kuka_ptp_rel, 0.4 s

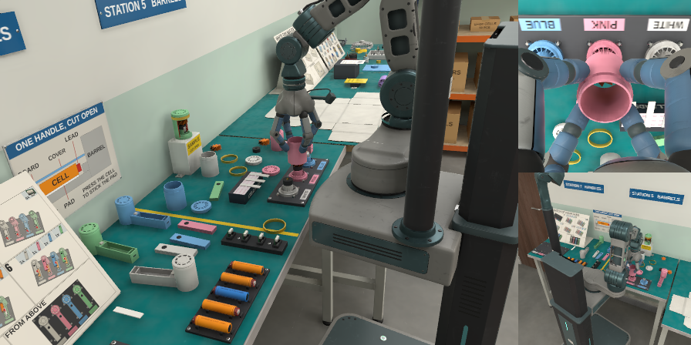R joints 89 -98 2 130 0 48 -47, 341 -118 118, 0 0 -100, 55 83 0, 47, tips 0 -33 156, 33 0 156, 0 33 156, -33 0 156. Torso joints 573. Base. Camera -200 849 592, 51 -73 -45, -84 -54 -8

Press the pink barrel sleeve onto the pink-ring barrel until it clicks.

PTP_REL {A1 3.16, A2 -2.93, A3 7.26, A4 0.23, A5 0.01, A6 -7.48, A7 -0.25}
GRIP(31.9)
